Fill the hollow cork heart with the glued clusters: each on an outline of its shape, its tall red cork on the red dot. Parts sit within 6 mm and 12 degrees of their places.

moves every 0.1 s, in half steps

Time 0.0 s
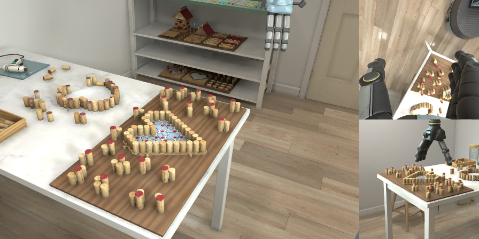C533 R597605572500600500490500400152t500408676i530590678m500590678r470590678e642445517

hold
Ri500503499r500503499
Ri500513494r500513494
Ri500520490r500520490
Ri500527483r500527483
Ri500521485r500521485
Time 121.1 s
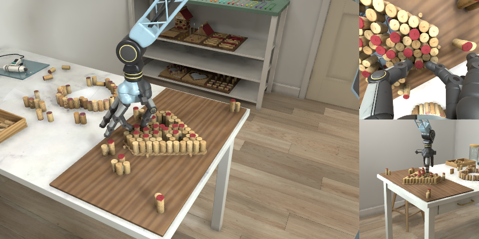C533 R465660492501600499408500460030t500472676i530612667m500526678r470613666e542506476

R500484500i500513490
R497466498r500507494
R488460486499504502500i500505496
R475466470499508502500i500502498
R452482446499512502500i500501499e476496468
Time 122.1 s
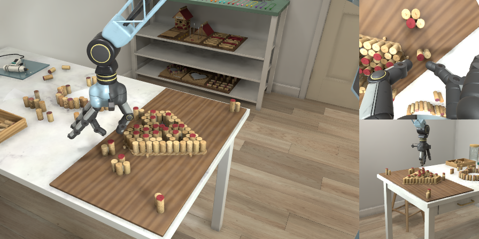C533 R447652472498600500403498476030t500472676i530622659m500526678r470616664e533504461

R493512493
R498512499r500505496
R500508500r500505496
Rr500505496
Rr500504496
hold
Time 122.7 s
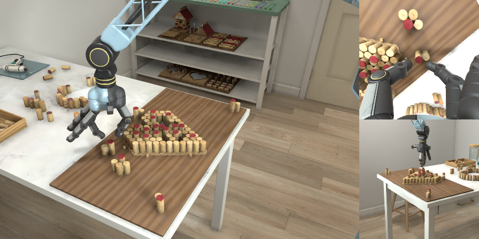C533 R446654471498600500403498476030t500472676i530622659m500526678r470623659e531506461

R500502500r500503497
R500510500r500505496
R500520500
R500528500r500502498
R500528500t500502500i500503497m500498500
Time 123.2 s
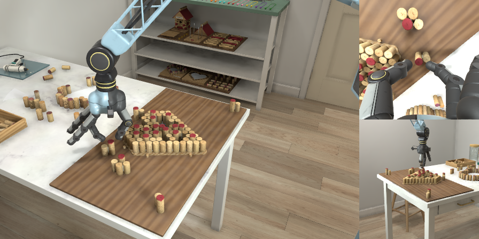C533 R446657471498600500403498476030t500472676i530622659m500526678r470625657e530509461

R501520498t500505500m500495500
R501510498t500505500m500495500
Rt500505500i500503497m500495500
Rt500505500m500495500
Rt500503499i500502498m500495498r500498502
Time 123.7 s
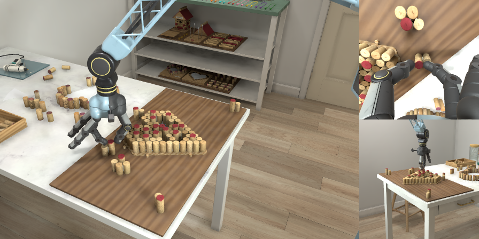C533 R446661471498600500403498476018t500478676i530621660m500520678r470625657e530511461

R500500500t500505498i500499501m500491497r500493506
R500498500i500495504r500493506
R500482500t500506498i500492506m500491497r500492506
R502462501i500492506r500492506
R510436503500498500500i500492506r500492506
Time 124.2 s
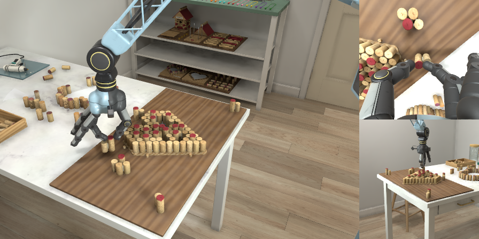C533 R446657471497600500403498476017t500478676i530613667m500519678r470615665e531508460

R525422506498492499500i500493505r500492505
R561430514498476499500i500496503r500492505
R597454522500464500500i500499500r500492505e571426545
R624478529500454500500r500492505
R636492533498450499500
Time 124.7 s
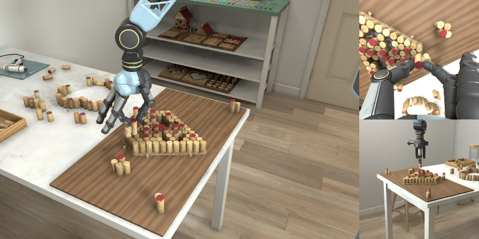C533 R469642476497600499414497448017t500478676i530603673m500519678r470602674e546488468

R640500534498448499500
R639502533500448497500
R631502530500452497500
R613500524498458499500
R577502516498470499500
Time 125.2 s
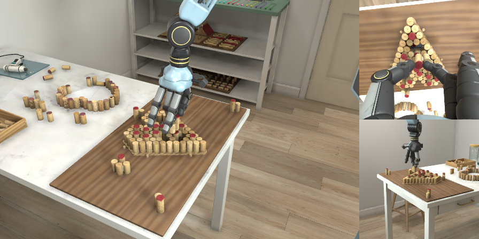C533 R503642484498600498445497417017t500478676i530602674m500519678r470600675e567477481

R542506510500484497500
R515510503
R503510502
hold
hold
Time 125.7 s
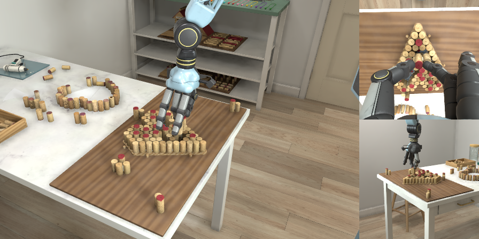C533 R507644485499600498448497414017t500478676i530602674m500519678r470600675e570478483

R498500499
Re502502504
hold
hold
R501506498502500501500
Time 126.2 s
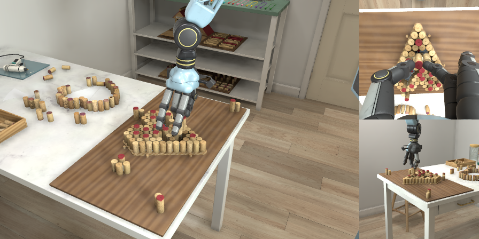C533 R507644485499600498448498415017t500478676i530602674m500519678r470600675e570478483

R501512498
R501518498
R500522500
R500524500
R500526500
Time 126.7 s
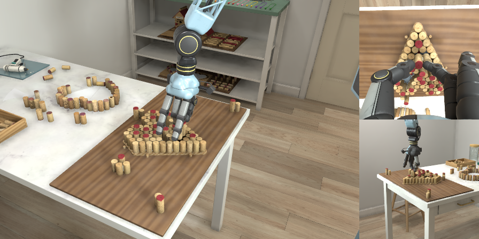C533 R507650484499600498448498414017t500478676i530602674m500519678r470600675e567481483

R500528500
R498530499502498501500
R500530497
R501528498500500500500t500504498i500505497m500494498
R500522500t500501499i500502499m500498499
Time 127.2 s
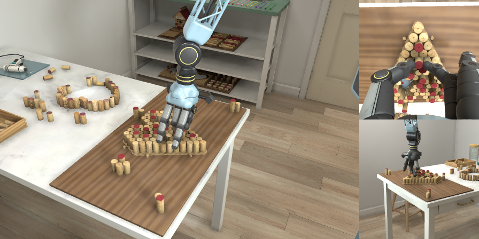C533 R507658484499600498449498414017t500478676i530603674m500519678r470600675e563486484

R500514500t500499500i500500501m500501500
R500508500
R500504500t500499500m500501500
Rt500499500i500498502
Rt500497500i500502499m500503500r500505497
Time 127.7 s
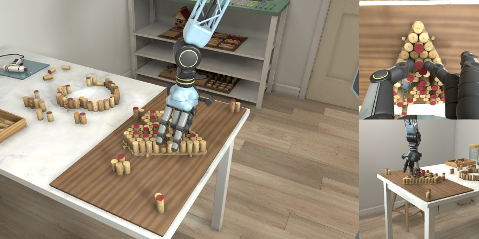C533 R507660484499600498449498414021t500477676i530602674m500521678r470600675e561488484

Ri500504498
Ri500508495r500507496
R500496500m500502500r500513491
R500482500t500498500i500511492m500503500r500514490
R505468503t500498500i500515489m500502500r500514490
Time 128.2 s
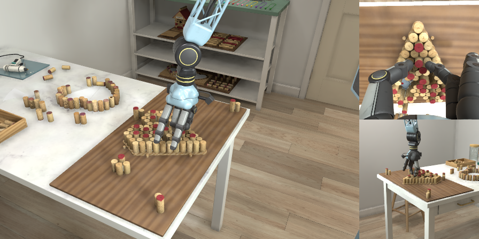C533 R507657484499600499449498414027t500474676i530611668m500525678r470616664e562487484

R517462517r500510492
R531466536500502500500r500506495
R557480565500504500500i500505496r500503497
R578494590500504500500i500504496e582498554
R589500603498506499500r500501499e594506562
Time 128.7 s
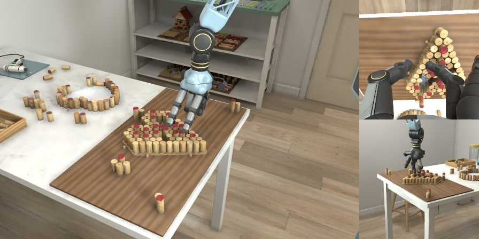C533 R518651498498600499447498415029t500473676i530622659m500525678r470624658e576482490

R592500605498506499500
R592500605500506500500
R592500605500506500500
R594500606500506500500
R591500604500506500500
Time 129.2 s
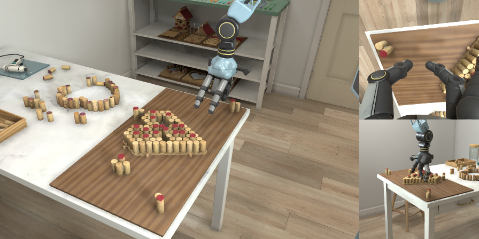C533 R546652529498600498442497419029t500473676i530624657m500525678r470625657e602485504

R584500596500506500500
R575500585
R551506559e552518517
R527508531502502501500e525516510
R507512510501502498500e504510505
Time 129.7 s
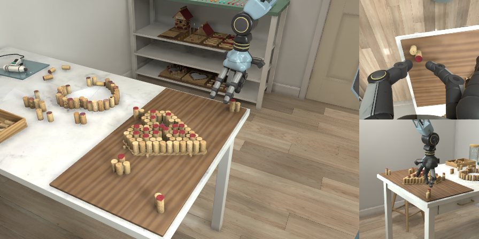C533 R560653546498600498440497420029t500473676i530624657m500525678r470624657e619490510

R502512501e493508503
R498508499
hold
hold
hold
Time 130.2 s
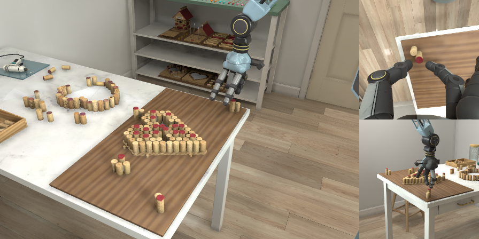C533 R560654546499600498440498420029t500473676i530624657m500525678r470624657e618491510

R500512500
R500522497
R498528499
R500526500t500501500m500498500
R501520498t500505500m500495500
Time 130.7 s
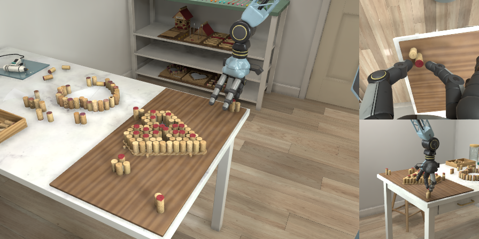C533 R560660546499600498440497420028t500473676i530624657m500524678r470624657e616495512

R501510498
Rt500505500m500495500
Rt500505500m500496500
Rt500502500i500500501m500496499r500499501
Rt500504498i500495505m500492497r500494505
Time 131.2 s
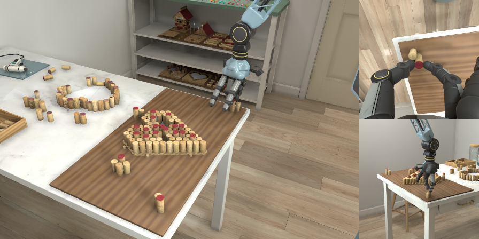C533 R560661546499600498440498420018t500478676i530625657m500520678r470624657e616496512

R498498499t500504498i500493506m500491496r500493506
R500482500t500506498i500491508m500491497r500492506
R498462499499502502500i500492506r500492506
R497436498499506502500i500492506r500492506
R492422494500514500500i500492505r500492505
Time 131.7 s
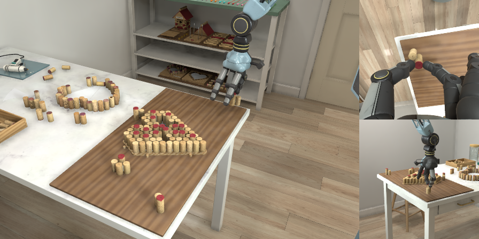C533 R560651545498600498437497422017t500479676i530612667m500519678r470612667e618490510

R476432485500534500500i500492505r500492505
R464456474500554500500i500493504r500492505
R455480470500568500500i500493504r500492505
R450492467498576499500i500493504r500492504e429478472
R450500464498578499500
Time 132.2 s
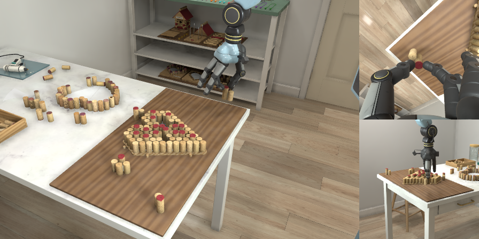C533 R550643539497600499407497463017t500479676i530602673m500519678r470600674e606478501

R451500465500578500500i500496502r500495502
R450500464500578500500
R448498466500578500500
R448498466500578500500i500498501r500498501
R449500464500576500500
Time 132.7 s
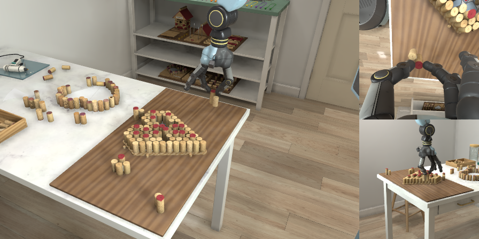C533 R535642529497600501410497543017t500479676i530597676m500519678r470595676e584474490

R449500464500576500500
R449500464500578500500
R449500464500578500500
R449500464500576500500
R448498466500578500500
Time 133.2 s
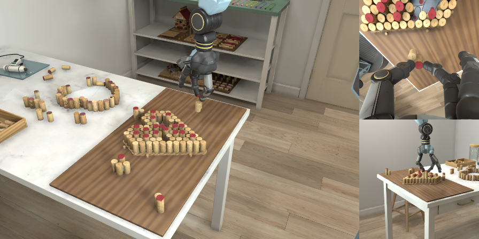C533 R523643520499600502455497589017t500479676i530597676m500519678r470595676e564474475

R448498466500578500500
R449500464500578500500e440510443
R449502464498578499500e442512444
R450500467500576500500e442514439
R448500466500576500500e444514438
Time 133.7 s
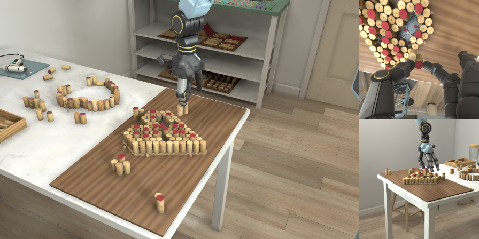C533 R507643510501600502535498594017t500479676i530597676m500519678r470595676e547476459

R453500466500572500500e451514441
R458502473500562500500
R474514481500542500500
R487524491502522501500
R495526497502508501500
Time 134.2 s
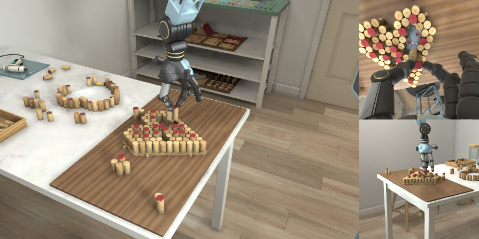C533 R500646504502600502571497571017t500479676i530597676m500519678r470595676e537482448

R498522499500502500500
R500512500
hold
hold
hold
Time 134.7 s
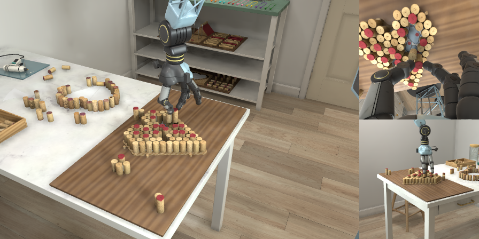C533 R500648504502600502571498571017t500479676i530597676m500519678r470595676e536484449

R500504500499502502500
R500508503
R500514503499502502500
R500516500499500502500
R501522498
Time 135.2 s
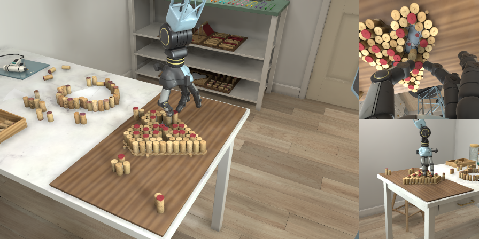C533 R499651505501600501572499570017t500479676i530597676m500519678r470595676e536486451

R503526500
R503528500
R502528501t500504498m500494498
R500522500t500501500m500498500
R500516500t500499500m500501500
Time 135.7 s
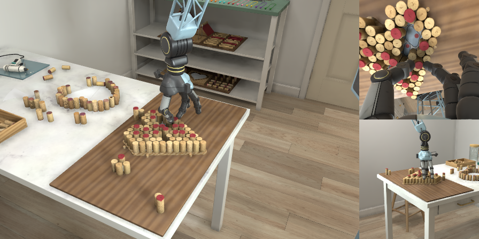C533 R500659505500600501571499570018t500478676i530597676m500519678r470595676e534491454

R501508498
R501504498t500499500
Rt500499500m500501500
Rt500497500m500503500
Rt500495500m500505500
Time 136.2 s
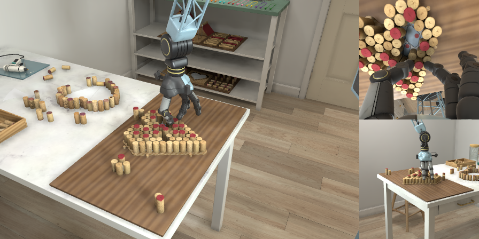C533 R500660504500600501571499570023t500476676i530597676m500522678r470595676e534492454

Rt500496500i500507497r500507497
Ri500516491r500518490
R500496500i500515491r500520489
R500482500500498500500i500511492r500518488
R501468496i500510493r500512490
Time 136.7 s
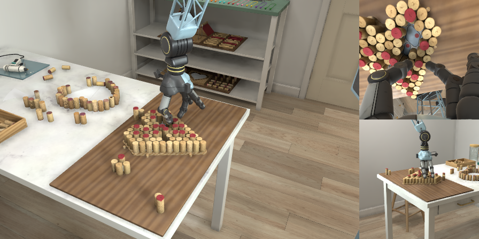C533 R500657504500600501571499571029t500472676i530613666m500525678r470617664e535490454

R497462476500492500500i500510492r500505496
R493466451500484500500i500509492r500507494
R491482413501474498500i500506495r500508493
R489494381501464498500r500505496
R486500365501458498500
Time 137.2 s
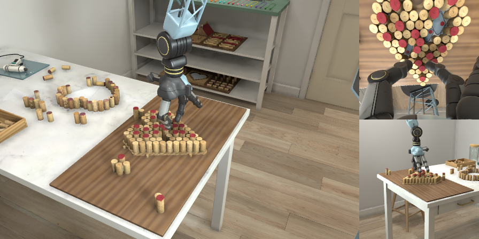C533 R498652483500600502553498585029t500472676i530625657m500525678r470624658e535481443

R487500360500456500500
R487500360498456499500
R487498360500456497500
R487500360501456498500
R486500358500458500500
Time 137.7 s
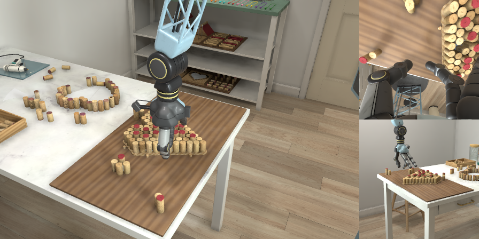C533 R494652449501600502517498598029t500472676i530625657m500525678r470625657e531475422

R487500360500458500500
R487500363500458500500e494492419
R488500369500460500500e496496426
R488500386500464500500
R493504424498476499500
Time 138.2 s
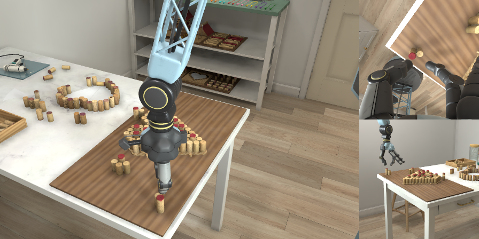C533 R491652411499600503477497597029t500472676i530625657m500525678r470625657e529474400

R496508460498488499500
R499512487
R500512497
R500508500
hold
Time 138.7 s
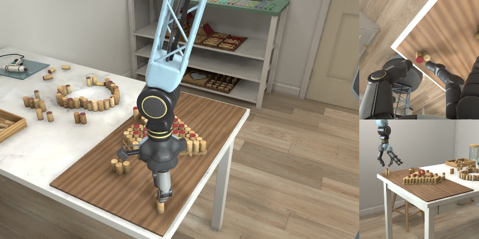C533 R490654408500600503474498597029t500472676i530625657m500525678r470625657e528476397

hold
R500500500
R500502500
R499510502
R500520503
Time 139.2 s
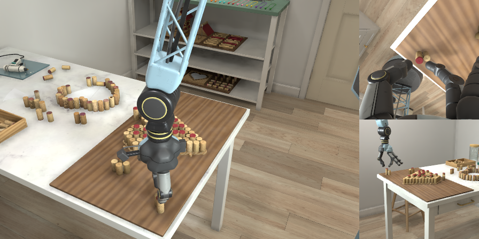C533 R490656408500600502474498597029t500472676i530625657m500525678r470625657e528476398

R500528503
R502528501t500502500m500498500
R500520500t500505500m500495500
R500510500t500505500
Rt500505500m500495500
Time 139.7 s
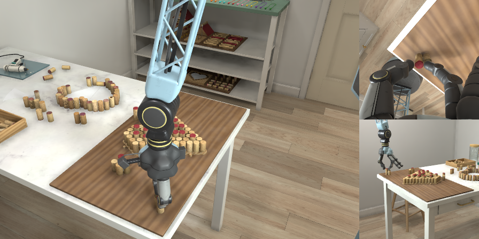C533 R490661408500600502474498597022t500476676i530625657m500522678r470625657e525481398

Rt500502500m500499500
Rt500503499i500499501m500495499r500498502
Rt500505498i500495504m500491497r500494505
R500496500i500491508r500493506
R500482500t500506498m500492497r500492506
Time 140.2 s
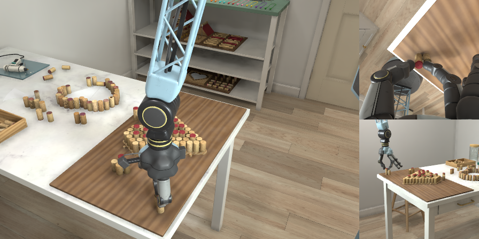C533 R490660408500600502474498597017t500478676i530618663m500519678r470619662e525481398

R500464503i500492506r500492506
R500438510i500492506r500492506
R501420523500498500500i500492505r500492505
R502430556500494500500i500493505r500492505
R502456590500490500500i500495503r500492505
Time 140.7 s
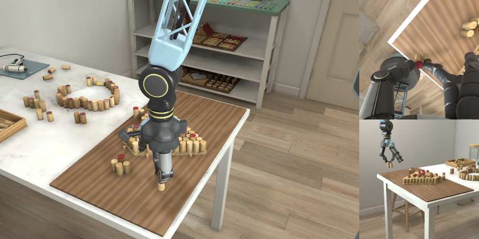C533 R491644417499600503471497596017t500478675i530607671m500519678r470606671e533468401

R503480617500488500500i500496502r500492505
R502494629501486498500i500499500
R503500630501486498500i500497501
R502500632500488500500i500495502
R504500633500488500500
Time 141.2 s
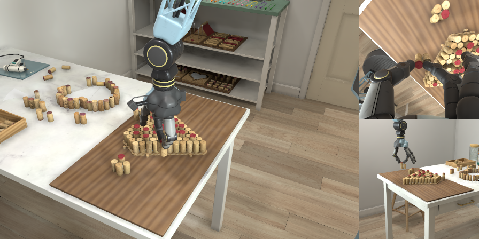C533 R491642452499600503459497591017t500478675i530600674m500519678r470600675e537469426

R503500630500486500500i500494503
R503500620500488500500e525516592
R503500606502490501500
R503502571502492501500
R502504536
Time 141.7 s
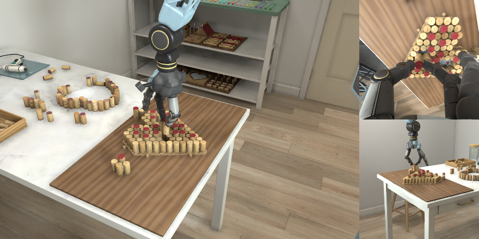C533 R492643478499600502451497587017t500478675i530596676m500519678r470600675e543473448

R499506512
R500510503
hold
hold
hold
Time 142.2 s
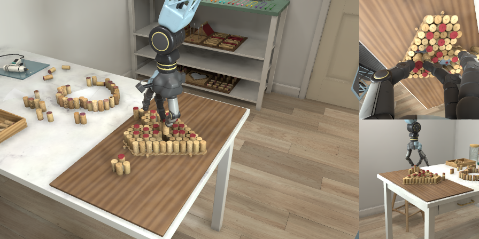C533 R492644479499600503451497587017t500478675i530596676m500519678r470600675e542474449

R498506499500498500500
R498512499
R500518500
R500522500
R500526500
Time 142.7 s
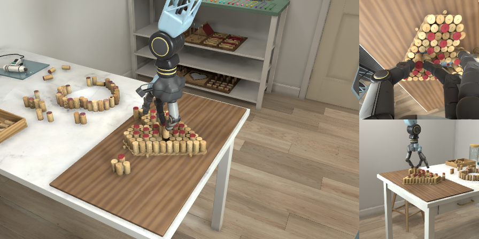C533 R492649479499600503450497586017t500478675i530596676m500519678r470600675e541477450

R500526500
R500528500
R500528500
R500530500
R500528500498500499500t500504499i500499500m500494498
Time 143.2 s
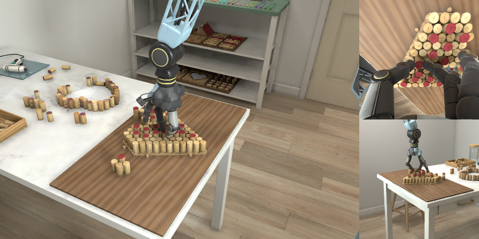C533 R492657479499600502450497586017t500478675i530596676m500519678r470600675e538483451

R500522500t500501500m500498500
R500516500t500499500i500501500m500501500
R500508500i500501500
R500502500t500499500
Rt500499500m500501500
Rt500498500m500502500
Rt500498500
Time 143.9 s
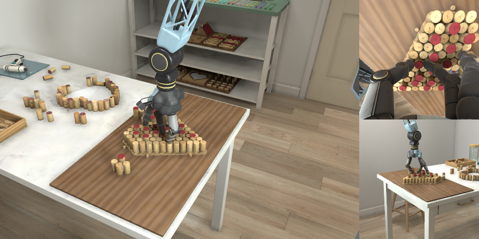C533 R492660479500600502450498586021t500477676i530596676m500521678r470600675e536486453

Ri500502499r500502499
R500498500i500515492m500502500r500513492
R500482500t500497500i500517490m500503500r500518488
R497466498i500516490m500503500r500517488
R485462487i500513491r500512490
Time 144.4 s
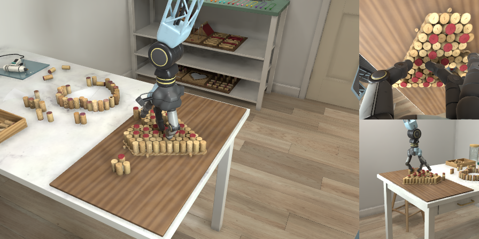C533 R491655478499600502450498587028t500473676i530614666m500525678r470618663e538483452

R468468472i500511491r500508493
R440480453500502500500i500507494
R420492436500504500500i500505496r500503497
R410502426500504500500
R407502427502504501500i500503497
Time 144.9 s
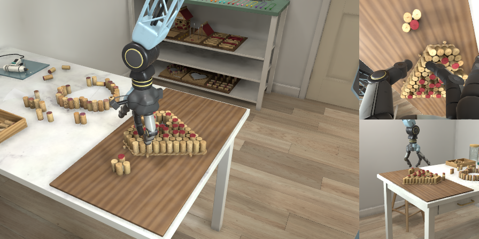C533 R472652463499600502452498588029t500472676i530623658m500525678r470624657e531484439

R412500430r500501500
R424500438500502500500
R449504458
R473508479
R490510493
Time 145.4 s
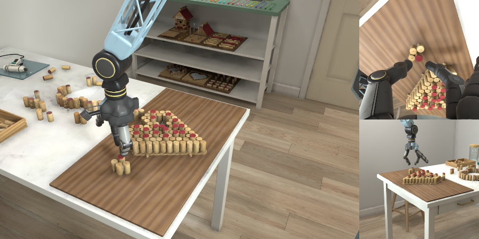C533 R458653452500600503453498588029t500472676i530624657m500525678r470625657e524491427

R497512498
R500510500
hold
hold
hold
R502510501
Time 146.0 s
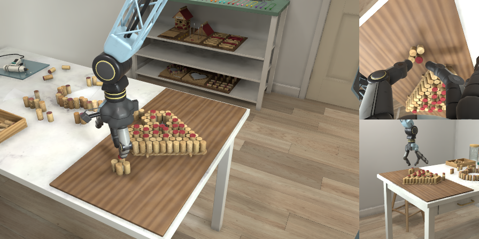C533 R457654451499600502453498588029t500472676i530624657m500525678r470625657e523492428

R502522501500502500500
R500528500
R500526500t500502500m500498500
R500520500t500505500m500495500
R500510500
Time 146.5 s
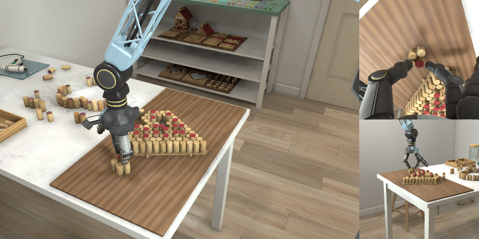C533 R458661452500600502454498589026t500474676i530624657m500523678r470625657e521497428

R500502500t500505500m500495500
Rt500505500m500496500
Rt500503499i500499501m500495499r500499501
Rt500505498i500493506m500491497r500495504
R500498500r500491508
